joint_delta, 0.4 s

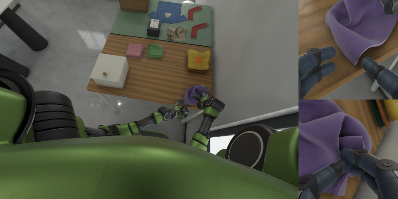R joints 21 -14 108 14 -81 -2, 490 -327 57, 80 -12 -59, 52 -36 78, 0, tips 0 -2 143, 12 -2 144, -12 5 147. L joints -55 -4 83 40 -28 57, 407 -205 27, 75 -40 -53, -55 -82 -17, 34, tips 0 26 145, 12 -25 147, -12 -25 147. Torso joints 672. Base. Camera 87 7 871, 35 5 -93, 15 -99 0

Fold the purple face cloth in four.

Rt500526482i500482489m500474485 L531529462549486438501t500500500i500500500m500500500 B500500500
